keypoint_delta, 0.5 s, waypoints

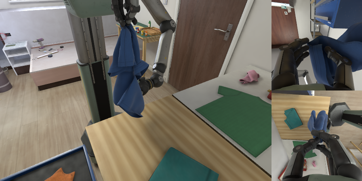R -23 93 482, 1 100 -1, -59 1 81, 0, tips 0 2 141, 23 -6 142, 0 18 149, -23 -4 142. L -59 418 537, -75 -8 -66, 66 -1 -75, 44, tips 0 32 145, 23 -30 146, 0 -30 146, -23 -30 146. Base. Camera 594, 0 59 81, 100 0 0

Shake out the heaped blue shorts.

R500500500t500511493i500501500m500479492r500500500 L504500504502500496496500503t500503499i500497500m500497500r500497500 B500500500
